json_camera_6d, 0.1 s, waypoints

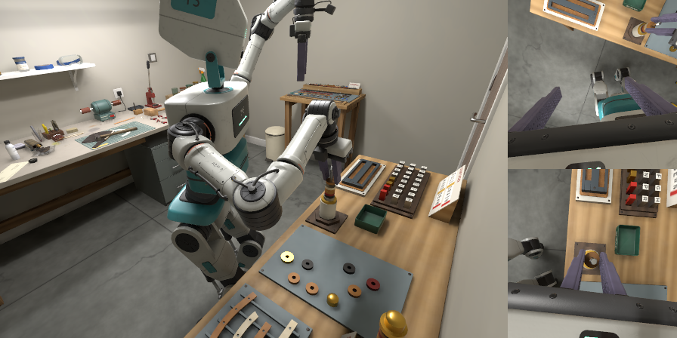R 250 28 825, 30 66 69, 73 30 -61, 29. L 174 -345 930, 5 87 49, -22 49 -85, 128. Base. Camera 604, -5 -87 -49
{"right": {"position": [0.250, 0.028, 0.825], "rotation": [0.612, -0.687, 0.391, 0.729, 0.301, -0.614], "gripper": 0.029}, "left": {"position": [0.174, -0.345, 0.930], "rotation": [0.975, 0.060, -0.214, -0.216, 0.487, -0.846], "gripper": 0.128}, "base": [0.000, 0.000, 0.000]}

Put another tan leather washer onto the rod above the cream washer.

{"right": {"position": [0.251, 0.038, 0.830], "rotation": [0.613, -0.686, 0.392, 0.730, 0.302, -0.613], "gripper": 0.042}, "left": {"position": [0.174, -0.344, 0.930], "rotation": [0.975, 0.060, -0.214, -0.216, 0.487, -0.846], "gripper": 0.128}, "base": [0.000, 0.000, 0.000]}
